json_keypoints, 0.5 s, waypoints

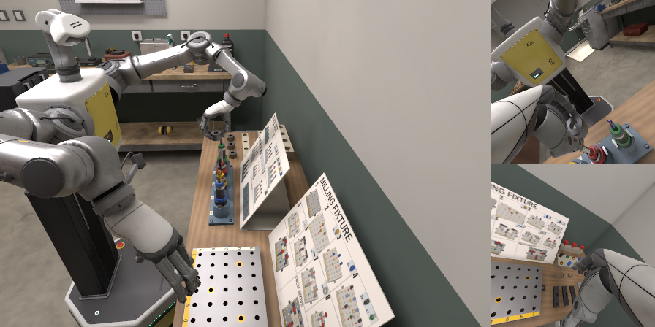R 413 -618 294, 0 0 -100, 81 -59 0, 104, tips 9 -10 133, 25 112 135, 7 113 135, -11 113 131. L 506 23 238, 0 1 -100, 100 -9 0, 34, tips 15 -26 134, 25 -76 136, 6 -76 135, -11 -70 131. Base. Camera 524 -953 735, 8 83 -55, 100 -10 0
{"right": {"points": [412.7, -618.1, 414.0, 362.6, -581.6, 294.0, 462.5, -654.6, 293.9], "thumb": [8.8, -10.0, 133.1], "index": [24.9, 112.3, 134.9], "middle": [6.5, 112.7, 135.3], "ring": [-11.4, 113.1, 131.3]}, "left": {"points": [506.6, 21.4, 357.6, 533.2, 20.2, 237.6, 479.6, 25.2, 237.7], "thumb": [14.6, -26.2, 133.7], "index": [24.7, -76.4, 135.5], "middle": [6.3, -75.9, 135.2], "ring": [-11.5, -70.2, 131.4]}, "base": [0.0, 0.0, 0.000]}

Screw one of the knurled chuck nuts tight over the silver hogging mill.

{"right": {"points": [412.8, -618.3, 413.8, 362.8, -581.6, 293.9, 462.6, -654.6, 293.7]}, "left": {"points": [520.1, -2.8, 335.8, 539.6, -0.8, 215.8, 500.6, -2.3, 215.8], "thumb": [15.6, -47.1, 127.8], "index": [23.2, -62.3, 132.2], "middle": [6.2, -69.1, 133.1], "ring": [-11.5, -70.1, 131.4]}, "base": [0.9, 0.9, 0.000]}
